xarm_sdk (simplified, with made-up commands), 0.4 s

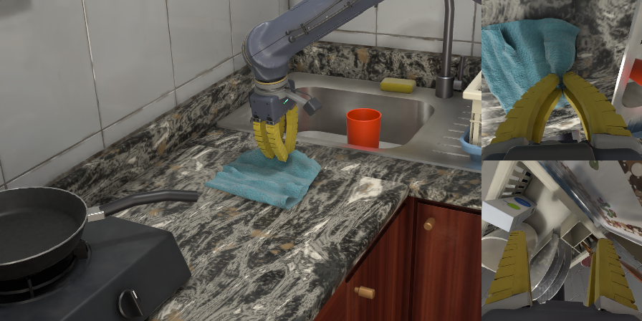R 639 0 1133, 0 0 -100, -3 -100 0, 110. L 582 654 948, 10 -9 -99, 75 -65 14, 0. Camera -750 882 1575, 90 -10 -43, -14 -99 -6
right.set_servo_cartesian([639.0, 0.1, 1133.4, -180.0, 0.0, -1.5])
right.set_gripper_position(849)
left.set_servo_cartesian([582.2, 653.7, 947.9, 172.1, 0.0, 49.3])
left.set_gripper_position(3)

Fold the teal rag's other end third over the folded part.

right.set_servo_cartesian([638.9, 0.5, 1133.4, -180.0, 0.0, -1.5])
left.set_servo_cartesian([541.4, 690.2, 971.5, 154.8, 0.2, 49.8])
left.set_gripper_position(0)
